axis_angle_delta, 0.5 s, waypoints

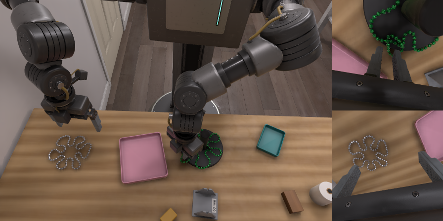R 556 -302 157, 0 0 -100, 0 100 0, 110. L 543 13 38, 0 0 -100, 65 76 0, 20. Base. Camera 859 13 723, -57 -10 -82, -16 99 -1

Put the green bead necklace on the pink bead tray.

right position: 0.0 0.0 0.0
left position: 0.0 0.0 -1.5; rotation: 0.62 -0.07 0.78 0.7
base: 0.0 0.0 0.0
